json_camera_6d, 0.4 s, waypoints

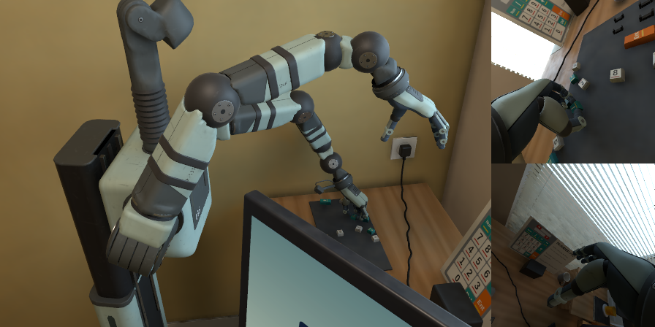R 318 -49 935, 5 83 56, 99 4 -16, 81, tips 13 -10 103, 18 89 104, 3 90 105, -11 90 102. L 352 176 1577, 7 83 56, -81 -28 51, 6, tips 14 -25 91, 15 -51 92, 6 -37 58, -8 -34 51. Base. Camera 1065, -6 -83 -56
{"right": {"position": [0.318, -0.049, 0.935], "rotation": [0.158, -0.559, 0.814, 0.986, 0.045, -0.160], "gripper": 0.081, "thumb": [0.013, -0.010, 0.103], "index": [0.018, 0.089, 0.104], "middle": [0.003, 0.090, 0.105], "ring": [-0.011, 0.090, 0.102]}, "left": {"position": [0.352, 0.176, 1.577], "rotation": [-0.581, 0.484, -0.654, -0.811, -0.279, 0.514], "gripper": 0.006, "thumb": [0.014, -0.025, 0.091], "index": [0.015, -0.051, 0.092], "middle": [0.006, -0.037, 0.058], "ring": [-0.008, -0.034, 0.051]}, "base": [0.000, 0.000, 0.000]}

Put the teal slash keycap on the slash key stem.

{"right": {"position": [0.318, -0.049, 0.935], "rotation": [0.158, -0.559, 0.814, 0.986, 0.045, -0.160], "gripper": 0.081, "thumb": [0.013, -0.010, 0.103], "index": [0.018, 0.089, 0.104], "middle": [0.003, 0.090, 0.105], "ring": [-0.011, 0.090, 0.102]}, "left": {"position": [0.304, 0.159, 1.550], "rotation": [-0.582, 0.484, -0.654, -0.811, -0.280, 0.514], "gripper": 0.000, "thumb": [0.015, -0.032, 0.088], "index": [0.016, -0.045, 0.089], "middle": [0.006, -0.037, 0.055], "ring": [-0.008, -0.034, 0.049]}, "base": [0.000, 0.000, 0.000]}
